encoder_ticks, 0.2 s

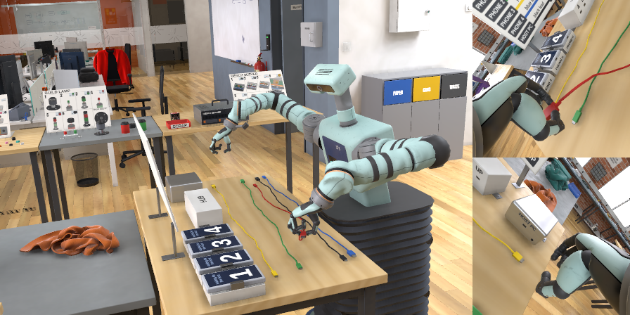R joints 90 103 -65 123 102 -75 71, 501 -329 131, 0 0 -100, 100 0 0, 14, tips 14 21 90, 14 58 91, 5 37 63. L joints 98 116 -92 102 139 -56 -14, 478 471 96, -1 0 -100, -89 45 0, 5, tips 15 -27 90, 15 -51 92, 5 -38 52. Torso joints 159. Base. Camera 979 1626 696, -26 -93 -28, -96 28 -5
3075,3222,1308,3453,3207,1199,2853,14,14,21,90,14,58,91,5,37,63,3166,3365,1005,3205,3626,1405,1884,5,15,-27,90,15,-51,92,5,-38,52,159,0,0,2048

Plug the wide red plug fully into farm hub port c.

3075,3222,1308,3453,3207,1199,2852,15,14,20,90,14,58,91,5,37,63,3177,3314,1031,3211,3655,1371,1852,0,17,-43,82,18,-35,82,5,-38,52,159,0,0,2048
